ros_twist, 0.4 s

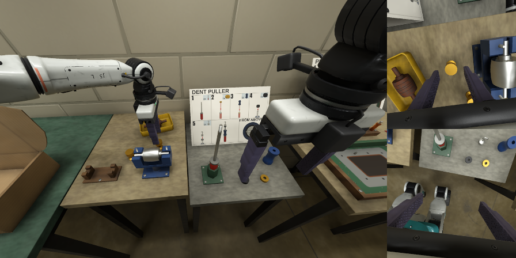R 280 -200 214, 0 0 -100, 0 -100 0, 128. L 552 95 79, 0 0 -100, -100 4 0, 56. Base. Camera 152 -10 475, 73 -9 -68, -12 -99 0

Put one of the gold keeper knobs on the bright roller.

right_twist: {linear: {x: 0.000, y: 0.000, z: 0.000}, angular: {x: 0.00, y: 0.00, z: 0.00}}
right_gripper: {position: 0.128}
left_twist: {linear: {x: 0.002, y: -0.001, z: -0.076}, angular: {x: 0.00, y: 0.00, z: 0.00}}
left_gripper: {position: 0.048}
cmd_vel: {linear: {x: 0.000, y: 0.000}, angular: {z: 0.000}}
